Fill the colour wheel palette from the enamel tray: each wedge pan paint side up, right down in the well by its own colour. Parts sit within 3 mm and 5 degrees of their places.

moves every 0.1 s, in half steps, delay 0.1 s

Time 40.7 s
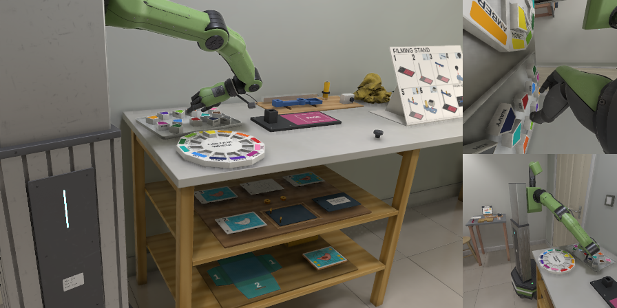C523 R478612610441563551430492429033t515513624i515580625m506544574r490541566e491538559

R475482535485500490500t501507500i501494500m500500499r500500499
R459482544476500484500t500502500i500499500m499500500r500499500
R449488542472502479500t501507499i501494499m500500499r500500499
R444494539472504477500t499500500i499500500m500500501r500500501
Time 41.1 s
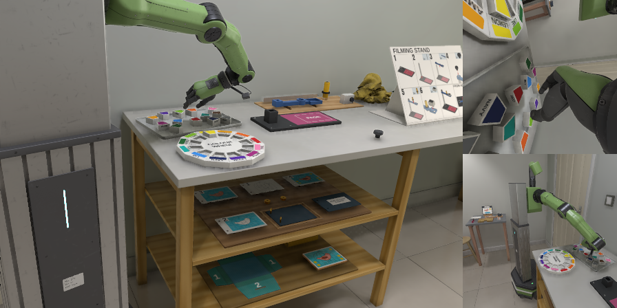C523 R471609618449576540429489431027t515518624i515576625m506544574r490540566e487531567

R440494535472506477500t500499500
R440496529474508478500
R438496525474508478500t500499500i500501500
R437498518475508477500
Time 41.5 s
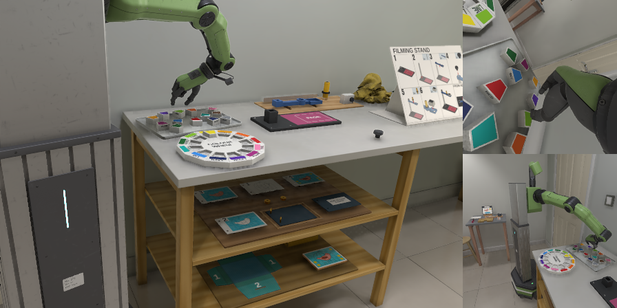C523 R459609623464590526424488437027t515517624i515576625m506543575r490540566e479523576

R437502512477508475500
R450510503481508480500
R465516495488506484500
R482514492493504493500
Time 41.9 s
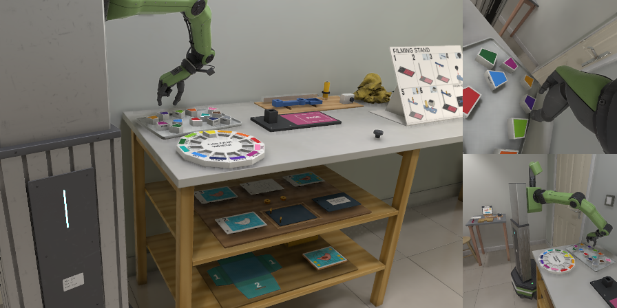C523 R449611624480597514419492442028t515517624i515577625m506544575r490540566e471518583

R492508494497502497500
hold
R499500499
R499500499500500500500
hold
R500502500
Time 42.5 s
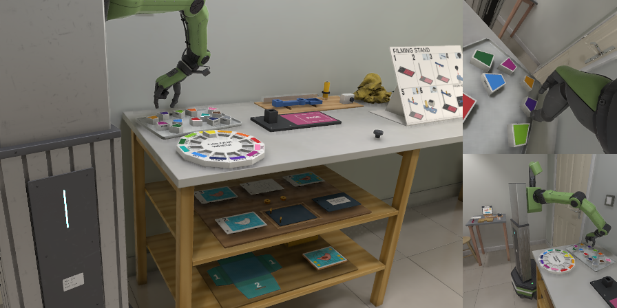C523 R447613623482597513418492443028t515517624i515577625m506544575r490540566e471517583

R500512500504502499500
R499526499509504497500
R499530496510504496500
R499526499510504496500
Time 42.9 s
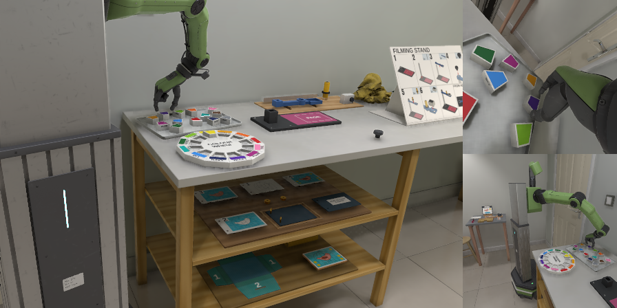C523 R447617623484597518417496445028t515517624i515577625m506544575r490540566e472518582

R500518500507502496500
R499510499t500504500i500496500
R499506499501500499500t500511500i500489500
Rt500504500i500496500m500500499r500500499
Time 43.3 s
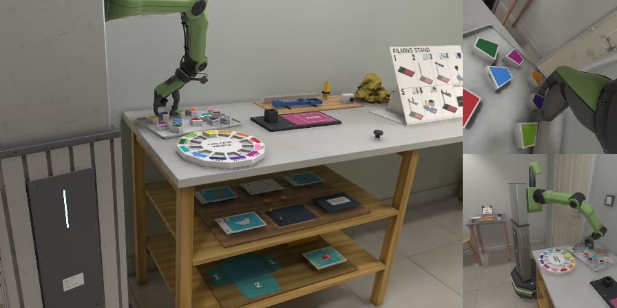C523 R447620623486597522416500446018t515523624i515571625m506544575r490540566e472519582

Ri500498500
Rt500501500i500497500
Rt501506499i501492499m500500498r500500499
Rt501508498i501491498m500500497r500500497
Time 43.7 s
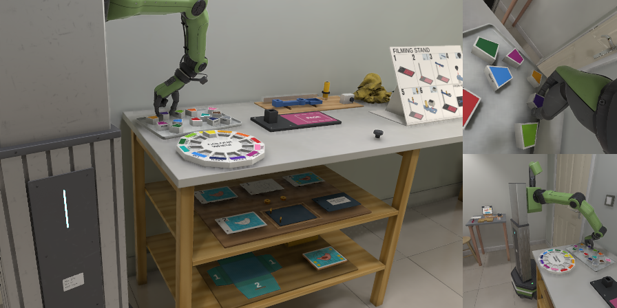C523 R447620623486597522416500446018t515523624i515569626m506543573r490540565e473519582

Rt501507499i501493499m500500497
Rt500507499m500500497r500500497
Rm500500497r500500497
R499494501i500493498m500500497
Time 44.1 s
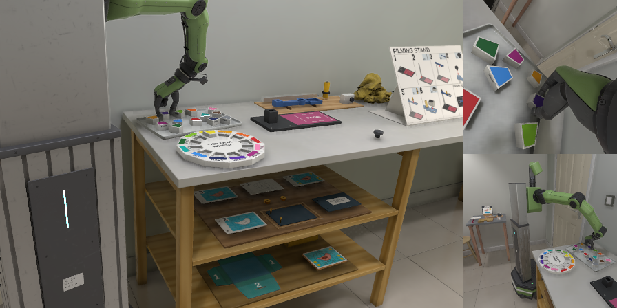C523 R447620623486597522416500446017t515524624i515568626m506544569r490540562e473519582

R499486501m500500497r500501497e501486499
R500474500t501508498i501492498m500500497r500501497e501474499
R500464497m500500497e501462499
R500456497r500501498e501460499
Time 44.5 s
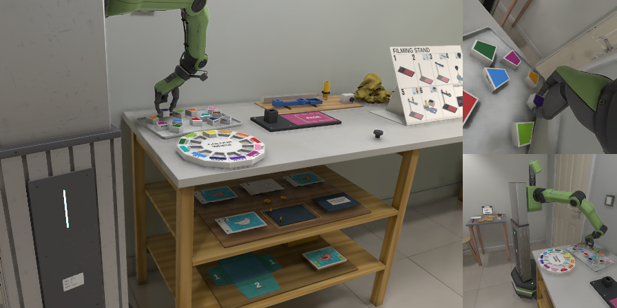C523 R447615623486597522416500446016t515524624i515568625m506544565r490541558e472514582

R499448499i501492498m500501498r500501498e500456500
R500444500t500509498e500454500
R499446499i501491498m500501498r500501499e500454500
R500448497e500456500
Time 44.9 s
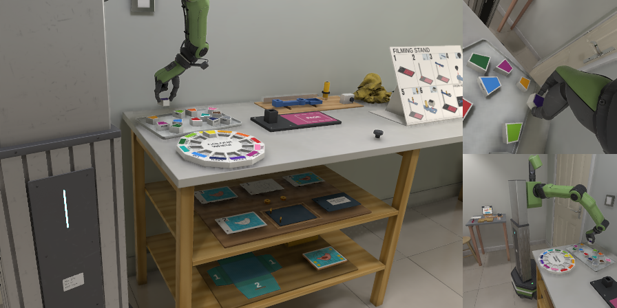C523 R447603623485597521416499445017t515524624i515568625m506545563r490543556e472504582

R500452497503502497500e501456499
R500452497e501456499
R500452497t501510498e501456499
R500448497i501490498e500456500
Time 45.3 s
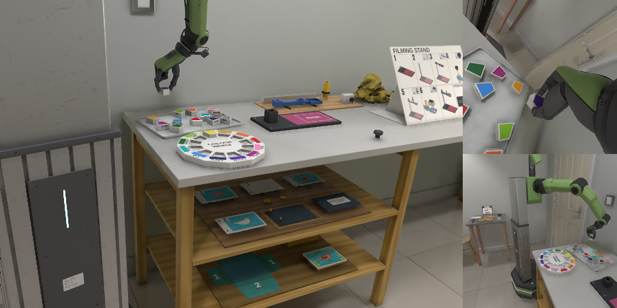C523 R447594623485597521416499446017t515524624i515568625m506545562r490543556e472494582

R499450496e500456500
R499450496e500456500
R499452496e500456500
R500450497t501511498e500456500
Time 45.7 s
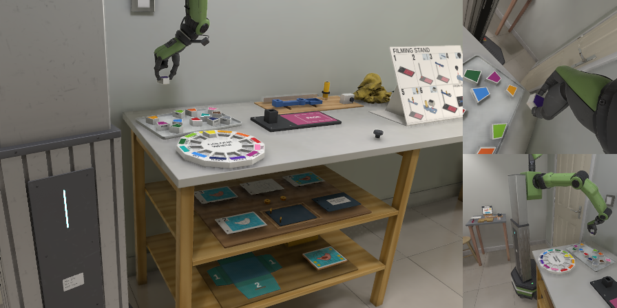C523 R447584623485597521416499446017t515524624i515568625m506545562r490543556e472484582

R500450497e500456500
R500450497i501489497e500456500
R499450496e500456500
R499450496e500456500
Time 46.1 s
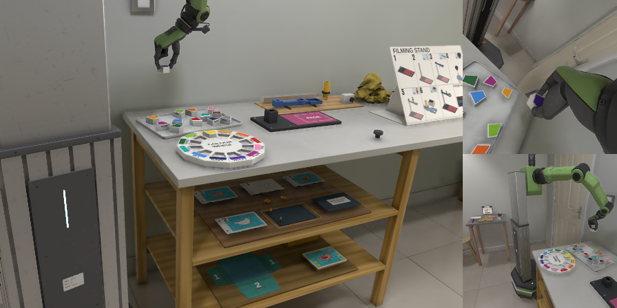C523 R447574623485597521416499446017t515524624i515568625m506545562r490543556e472474582

R500452497t501512497i502489497e500456500
R500452497e501456499
R500458497e501456499
R500466497i502488497e501462499
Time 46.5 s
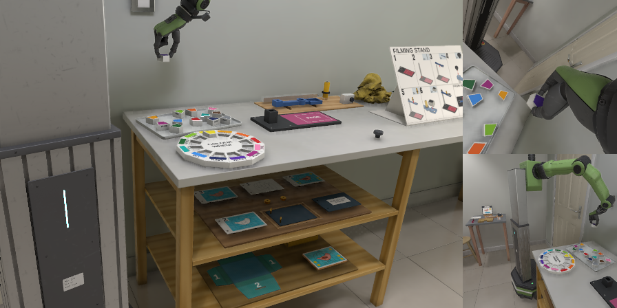C523 R447565623486597522416500446016t515525624i515568625m506545562r490543556e473464582

R500478497e501476499
R499490499t501513497i501487497
Ri501487497
hold
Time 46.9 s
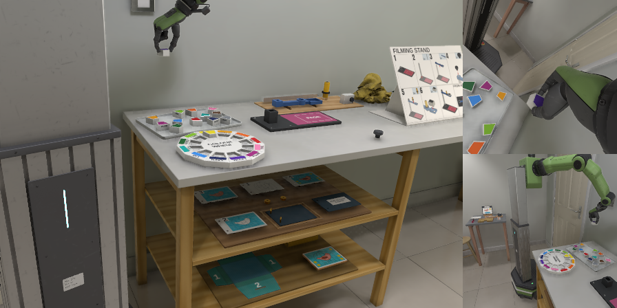C523 R447562623486597522416500446016t515525624i515568625m506545562r490543556e473461582

Rt501514497i502486496
hold
hold
R504506496500508500500
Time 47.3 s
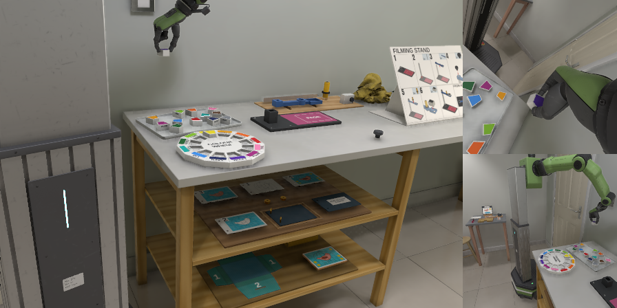C523 R447562623486597522416500446016t515525624i515567625m506545562r490543556e473461582

R512518492499516499500
R517528486496526496500
R523534484496534496500
R523536481496536496500
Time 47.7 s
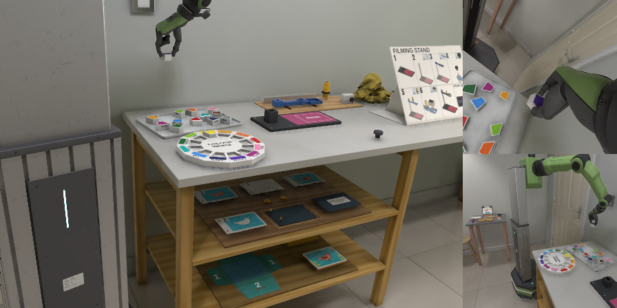C523 R451568621492597522408501462016t515525624i515567625m506545562r490543556e477464578

R523536481495536494500
R523536481495538494500
R523538481495538494500
R523536478496538496500
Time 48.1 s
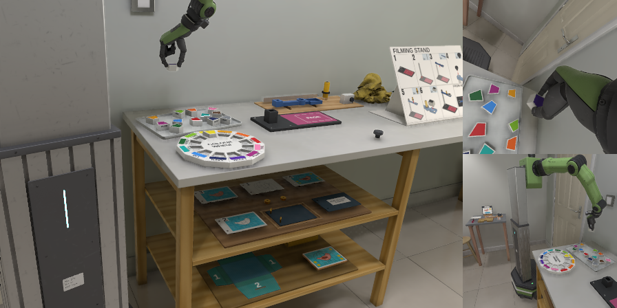C523 R457576616502598519401504488016t515525624i515567625m506545562r490543556e482468573

R523534478496536496500
R525534479495536494500
R523532478495538494500
R523532478496538496500
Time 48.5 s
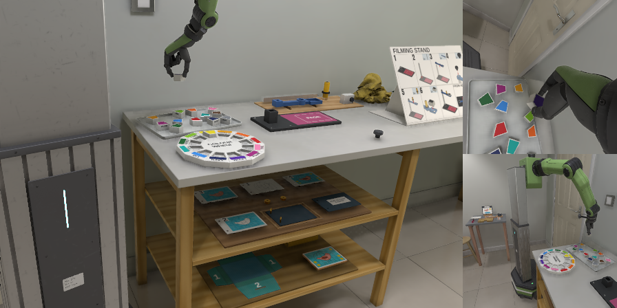C523 R462583612510599513402507516016t515525624i515567625m506545562r490543556e487472567

R523530478496536496500
R525528477497536494500
R526528475496538493500
R525528477496538496500
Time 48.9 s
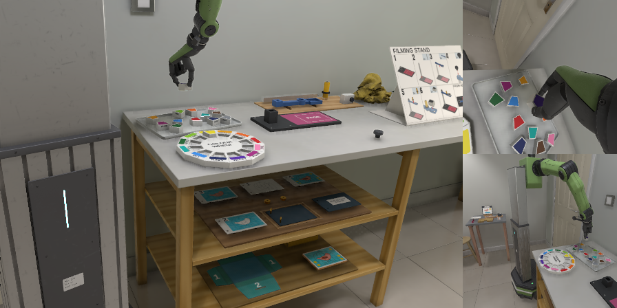C523 R468590606517598506411513545016t515525624i515567625m506545562r490543556e491476561

R523528475496536496500
R525526474496536496500
R526524472497538494500
R526522472497538494500
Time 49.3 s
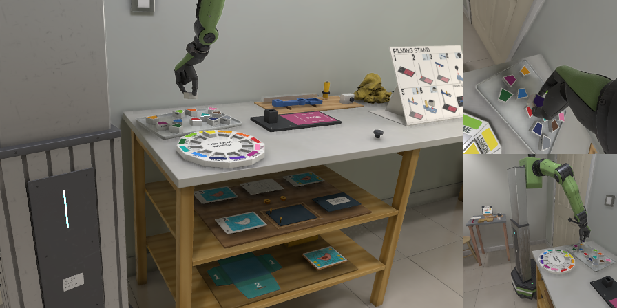C523 R473595601520598499425516564016t515525624i515567625m506545562r490543556e494479555

R525520471497536494500
R525520471497536494500
R525518471497538494500
R526518470499538496500
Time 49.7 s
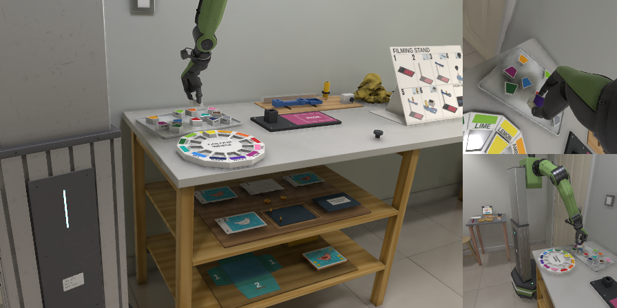C523 R479599594523597492446520582016t515525624i515567625m506545562r490543556e496482549

R526516467499538496500
R526514467500536494500
R526514467500536494500
R527514464500538494500
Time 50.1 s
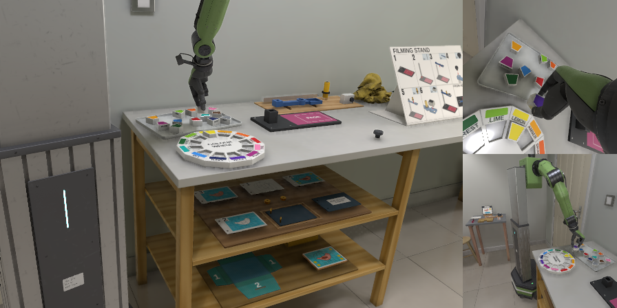C523 R485603587523596485471522593016t515525624i515567625m506545562r490543556e497485543

R527512464500538494500
R527510461500536494500
R527510461500538494500
R527508461503538494500
